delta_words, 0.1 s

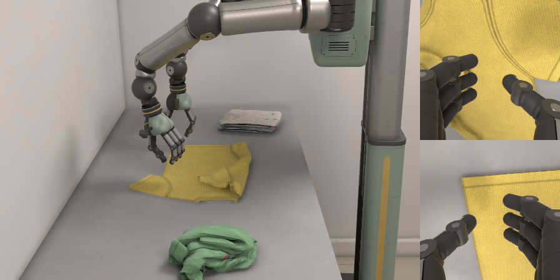R -127 687 2052, 2 100 0, 100 -2 -6, 31, tips 0 -25 145, 23 24 147, 0 23 146, -23 23 146. L -148 664 1728, 27 96 -2, -84 25 48, 29, tips 0 24 145, 23 -22 146, 0 -23 146, -23 -23 146. Base. Camera 763, -1 33 94, 100 3 0

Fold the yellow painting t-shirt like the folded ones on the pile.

R left 3 down 4 away 2 open 1t500500500i500500500m500500500r500500500 L left 24 down 2 near 2 tipleft 4 open 1t500500500i500500500m500500500r500500500 B500500500
